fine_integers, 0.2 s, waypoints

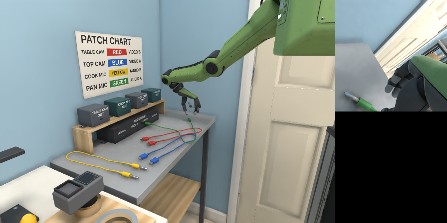R 411 -487 859, -11 12 -99, -95 -29 7, 27, tips 15 26 124, 24 68 125, 7 68 125, -10 40 66. Base. Camera 232 526 1174, 28 -91 -29, -96 -29 -1
41097,-48683,85934,-24847,18511,2454,2696,1487,2600,12420,2383,6768,12514,668,6823,12537,-991,4044,6621,0,0,0

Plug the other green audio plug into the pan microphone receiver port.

41333,-49336,84902,-25187,18248,1682,2684,1480,2614,12427,2380,6774,12512,666,6830,12534,-990,3977,6564,2,0,-1
